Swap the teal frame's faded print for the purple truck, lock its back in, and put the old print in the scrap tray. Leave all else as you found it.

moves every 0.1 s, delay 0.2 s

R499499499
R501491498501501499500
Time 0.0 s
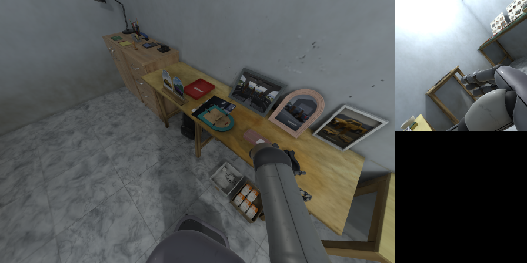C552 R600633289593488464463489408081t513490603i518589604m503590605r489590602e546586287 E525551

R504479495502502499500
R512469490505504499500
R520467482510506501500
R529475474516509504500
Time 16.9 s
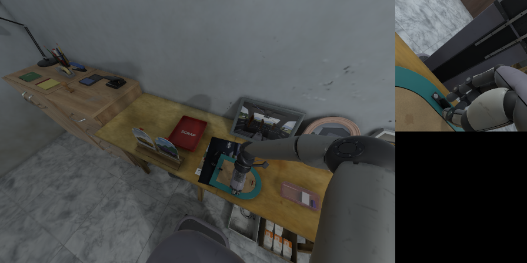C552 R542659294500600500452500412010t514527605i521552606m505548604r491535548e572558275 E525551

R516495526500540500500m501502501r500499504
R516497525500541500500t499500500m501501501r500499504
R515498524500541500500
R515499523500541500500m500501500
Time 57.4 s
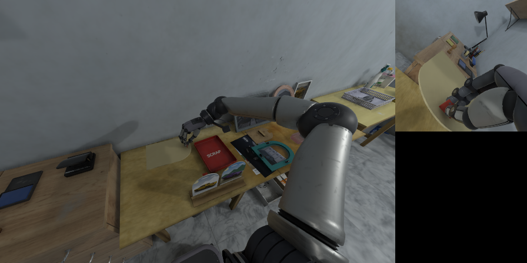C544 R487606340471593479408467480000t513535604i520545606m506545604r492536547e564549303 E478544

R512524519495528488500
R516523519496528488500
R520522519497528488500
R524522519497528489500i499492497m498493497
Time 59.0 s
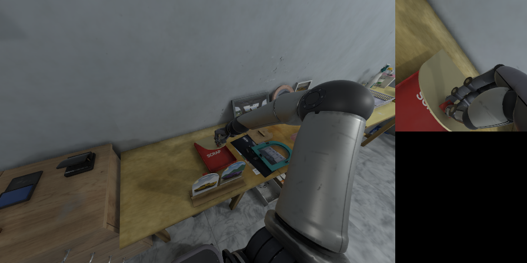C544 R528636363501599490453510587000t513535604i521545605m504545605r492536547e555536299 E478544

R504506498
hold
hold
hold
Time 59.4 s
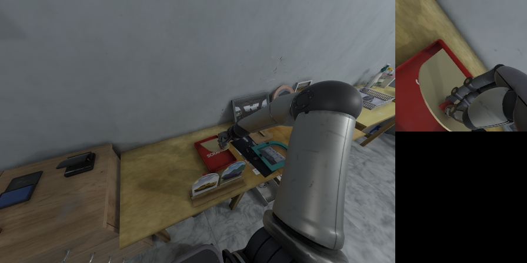C544 R531639363503599488457512589000t513535604i521545605m504545605r492536547e554537300 E478544

hold
hold
R499498499
R498498499
hold
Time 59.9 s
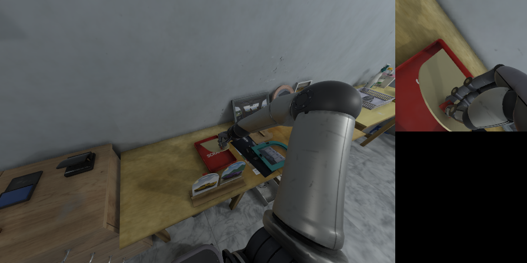C544 R531639363503599489457512589000t513535604i521545605m504545605r492536547e554537300 E478544

hold
hold
Ri497492497
hold
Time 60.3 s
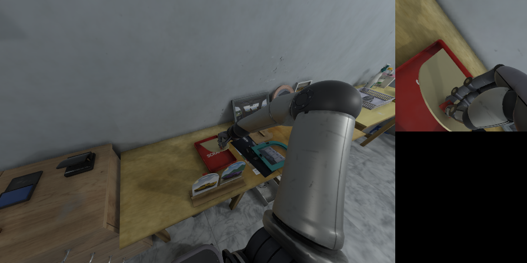C544 R531639363503599489457512589000t513535604i521545605m504545605r492536547e553537300 E478544

R500503500
R500511500
R501521500500500499500
R501530500
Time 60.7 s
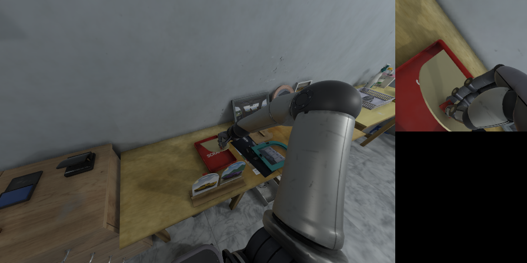C544 R531640363503599489457512589000t513535604i520545606m504545605r492536547e554538301 E478544

R501535500501500499500
R501536501
R502535500501500499500
R502534500501499499500
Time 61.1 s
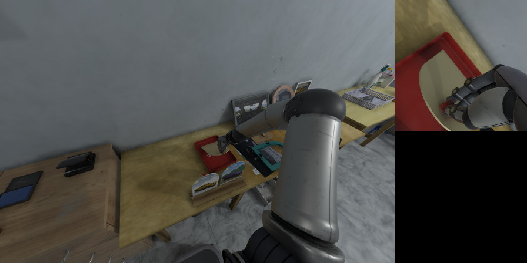C544 R531650363504599489457512589000t513535604i520545606m504545605r492536547e555546306 E478544

R501531500
R500526500501500499500
R500520500
R500513499
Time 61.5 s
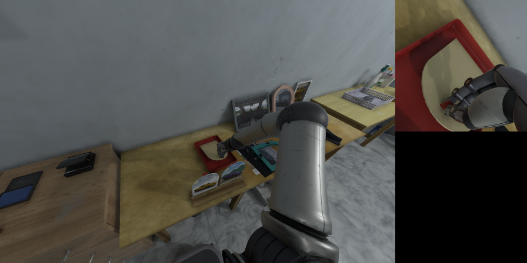C544 R532662364505599490456512589000t513535604i520544605m504545605r492536547e557555310 E478544

R500508499
R500506499
hold
R499502500
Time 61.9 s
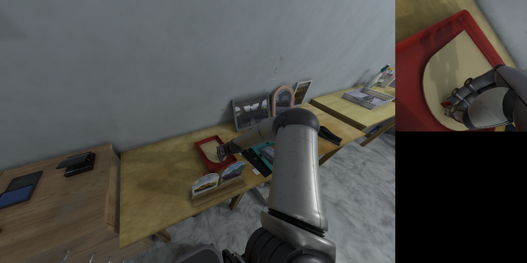C544 R532667364506599490457512589000t513534604i520544605m504544605r492536547e557558311 E478544

Rt500507498i499496499m500498499
Rt500501500i500501500m500500501
Rt500499500i500502500m500502500
Rt500498500i500503500m500503500
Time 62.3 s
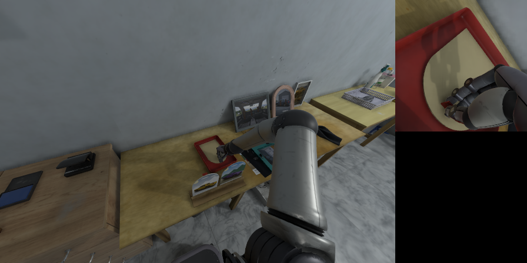C544 R532668364506599490457511589000t513533605i520544606m504544605r492536547e557559311 E478544

Rt500497500i500504500m500504500
Rt500495500i500506500m500505500r500499502
Rr500498505
Rm501502500r500498506
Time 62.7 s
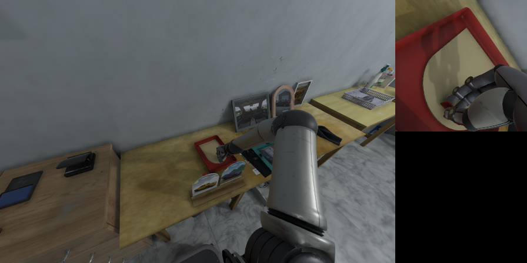C544 R532668364506599490457512589005t513531605i520548605m504548605r492536547e557559311 E478544

Rr500499505
hold
Rm500501501r500500502
hold
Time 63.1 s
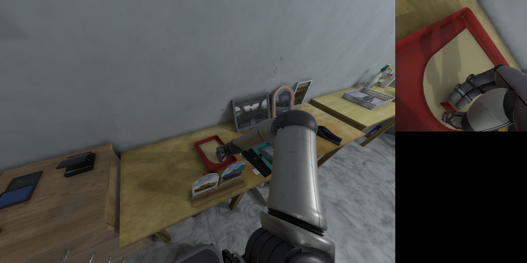C544 R532668364506599490457512589012t513527605i520552606m505551605r492534554e557559311 E478544

Rm500501500
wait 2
R500496499t500499500i500501500m500501500
R500493499
R499487499
R499481499t500498500i500502500m500502500
R498473498496500498500
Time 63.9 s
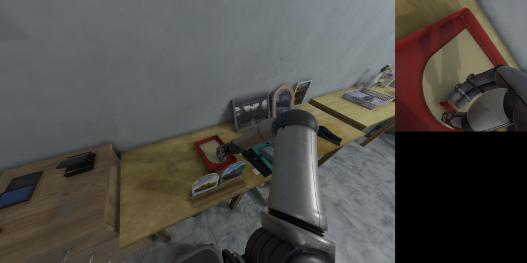C544 R532667364506599490457512589014t513526605i520553606m505553605r492534555e557558311 E478544

R497465498490500495500
R496457498483500492500
R495452497478501490500e433467495
R495452495474502488500
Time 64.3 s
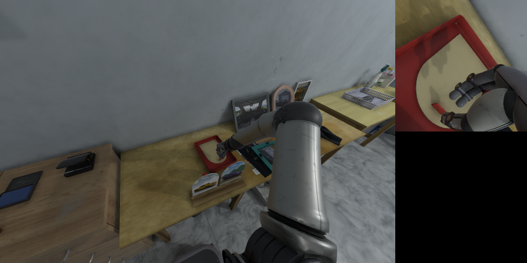C544 R531657363509598483457519588017t513525605i520554606m505555605r492534555e547547309 E478544

R495455494472501487500
R495460491470501486500
R496464487469501485500
R498468479469502485500
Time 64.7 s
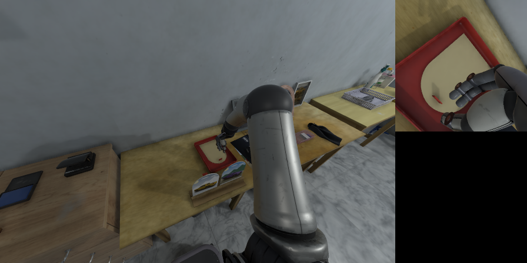C544 R531641361521587455463550578018t513525605i520555606m505555605r492534555e527543308 E478544

R499472473469501485500
R500477468469501486500
R502483468469501486500
R504492472471502487500
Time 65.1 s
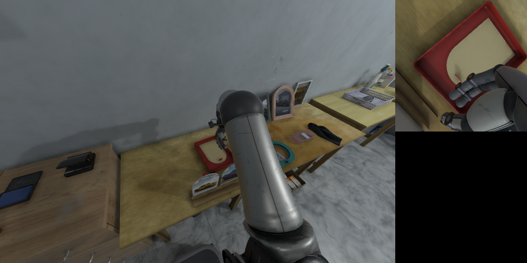C544 R531630353533560427475580555018t513525605i520555606m505555605r492534555e519548310 E478544

R506500477474501488500
R507506482480501491500
R506509487486501494500
R504507491
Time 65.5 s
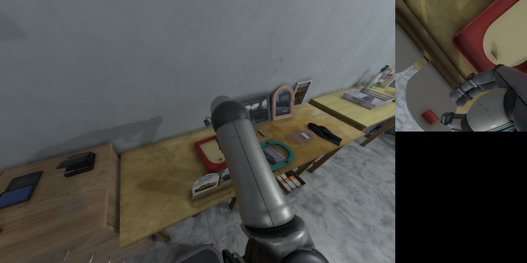C544 R533626344539527412489596525018t513525605i520555606m505555605r492534555e517557313 E478544

R502504495497500499500
hold
hold
hold
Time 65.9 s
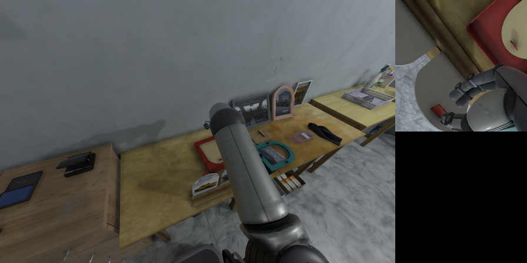C544 R534629341539517410493598516018t513525605i520555606m505555605r492534555e517560314 E478544

R501501495
R504503490
R506504486500499500500
R506505485
R505504487
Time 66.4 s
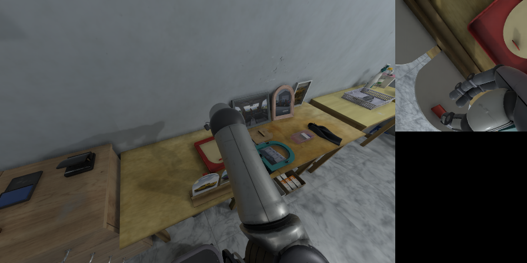C544 R535630339539517410493599516018t513525605i520555606m505555605r492534555e517559314 E478544

R504503489
R504501491501499500500
R503500492
R502499494
